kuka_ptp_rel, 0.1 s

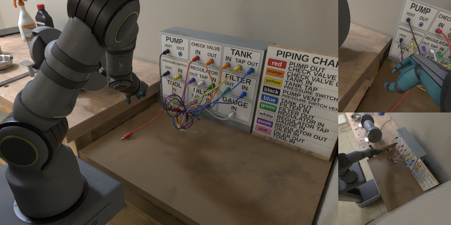R joints 55 34 71 135 42 -22 -30, 471 139 118, 13 46 -88, 98 -17 6, 17, tips 13 19 104, 13 60 105, 5 36 62. Torso joints 543. Base. Camera -119 -444 550, 69 51 -51, 59 -81 -1

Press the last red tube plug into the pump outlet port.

PTP_REL {A1 1.37, A2 2.92, A3 -1.42, A4 -2.11, A5 -5.15, A6 7.06, A7 -3.71}
GRIP(16.4)
